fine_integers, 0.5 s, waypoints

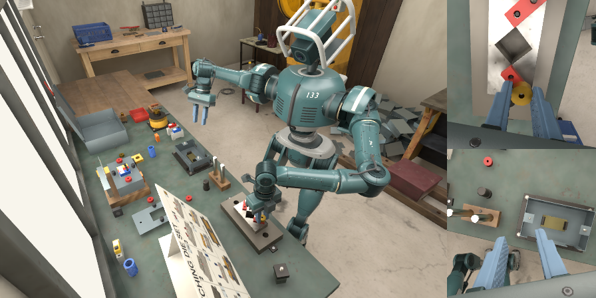R 385 -301 252, 31 6 -95, 16 -99 -1, 34. L 507 118 74, -1 1 -100, -93 37 1, 23. Base. Camera 982 381 788, -58 -54 -61, -66 75 -3
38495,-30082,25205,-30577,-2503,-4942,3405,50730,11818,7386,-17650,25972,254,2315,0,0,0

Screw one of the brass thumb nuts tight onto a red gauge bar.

38530,-30082,25193,-30577,-2503,-4936,3405,50744,11826,7289,-1704,31570,163,0,20,3,1
